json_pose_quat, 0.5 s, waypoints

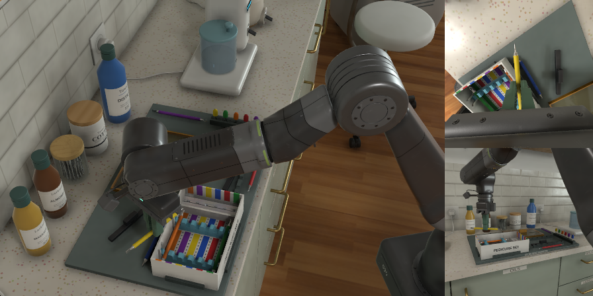R 656 -139 102, 0 0 -100, 58 -81 1, 7. Base. Camera 664 570 1007, -14 -70 -70, -98 19 0
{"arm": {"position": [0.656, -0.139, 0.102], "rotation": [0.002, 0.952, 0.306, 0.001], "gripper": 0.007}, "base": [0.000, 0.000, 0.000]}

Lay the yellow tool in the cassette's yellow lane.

{"arm": {"position": [0.587, -0.140, 0.089], "rotation": [0.002, 0.850, 0.526, 0.000], "gripper": 0.000}}
